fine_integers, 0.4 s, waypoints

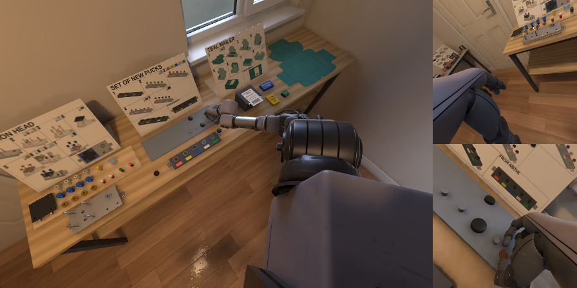R 345 -625 4, 0 0 -100, 86 -50 0, 11, tips 16 28 108, 22 64 110, 5 43 74, -11 40 66, -27 38 59. L 320 309 187, 0 0 -100, -100 0 0, 96, tips 15 12 123, 26 -105 124, 5 -106 125, -16 -106 122, -40 -102 103. Base. Camera 176 -61 865, 11 -43 -89, -97 -25 0
34520,-62515,352,27234,15654,31,1070,1587,2817,10835,2246,6428,10953,500,4346,7418,-1128,3982,6581,-2706,3767,5914,32042,30950,18675,-22221,22207,-5,9600,1502,1200,12308,2592,-10543,12444,500,-10620,12530,-1612,-10636,12167,-3972,-10203,10318,0,0,0

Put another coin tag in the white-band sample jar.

34434,-62508,209,27238,15750,-1,188,1594,3338,10815,2217,5614,10933,500,4347,7429,-1132,3981,6591,-2734,3764,5896,32028,30986,18665,-22225,22204,0,9600,1500,1194,12310,2592,-10540,12445,500,-10616,12531,-1612,-10635,12167,-3972,-10201,10319,-20,7,0
